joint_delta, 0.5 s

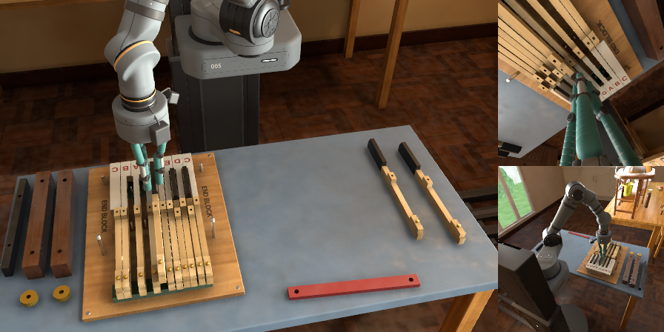R joints -18 67 29 119 -12 37 -57, 420 -205 95, -1 -2 -100, 0 -100 2, 17. Torso joints 718. Base. Camera 1219 -151 840, -72 14 -67, 19 98 0

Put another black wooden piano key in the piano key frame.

R496505521503506471508495
